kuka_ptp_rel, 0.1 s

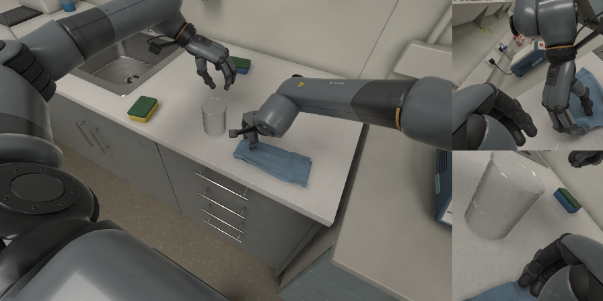R joints 100 9 -110 62 -93 30 -132, 551 206 17, 1 0 -100, 79 62 1, 29, tips 16 23 123, 25 69 125, 6 69 124, -13 40 66. L joints 48 78 -41 80 133 -72 -71, 590 334 149, 7 -23 -97, -25 94 -24, 27, tips 17 -25 124, 26 -69 125, 6 -69 125, -13 -40 66. Torso joints 717. Camera 114 38 555, 54 31 -79, 50 -87 0

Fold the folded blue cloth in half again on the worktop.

R: GRIP(13.4)
R: SET_thumb({thumb_x 0.9, thumb_y 8.1, thumb_z -2.5})
R: SET_index({index_x -0.6, index_y -3.8, index_z -1.5})
R: SET_middle({middle_x 0.0, middle_y -3.4, middle_z -1.5})
R: SET_ring({ring_x 0.4, ring_y 0.2, ring_z -1.5})
L: GRIP(27.6)
